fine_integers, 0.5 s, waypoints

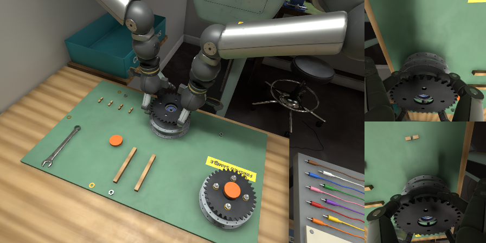R 380 -154 82, -2 12 -99, -100 7 3, 44, tips 0 -32 130, 23 103 129, 0 30 131, -23 102 129. L 388 -36 79, -4 -15 -99, 100 -8 -3, 44, tips 0 32 130, 23 -102 130, 0 -30 131, -23 -103 129. Base. Camera 869 65 626, -64 -15 -76, -34 94 10
37994,-15401,8159,-20892,22476,1592,4420,0,-3204,12997,2303,10266,12918,0,2986,13062,-2303,10209,12940,38807,-3633,7936,22437,20712,-1995,4432,0,3193,12967,2303,-10211,12969,0,-3009,13082,-2303,-10267,12900,0,0,0

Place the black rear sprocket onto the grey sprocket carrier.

37997,-15389,7566,-21018,22440,1658,4295,0,-3223,12949,2303,10245,12866,0,2920,12981,-2303,10238,12913,38796,-3614,7338,22352,20782,-2134,4297,0,3076,13001,2303,-10241,12924,0,-2939,13019,-2303,-10243,12904,-43,-20,1
